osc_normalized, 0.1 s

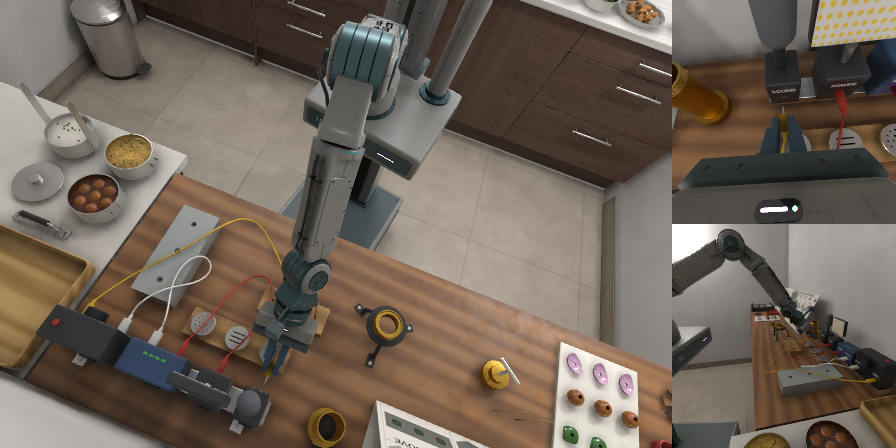R 750 184 60, 65 13 -75, 18 -98 -1, 11. Base. Camera 842 254 881, -46 -14 -88, -51 85 14

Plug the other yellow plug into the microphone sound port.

[0.018, -0.003, -0.005, 0.000, 0.000, 0.000, 1.00, 0.000, 0.000, 0.000]
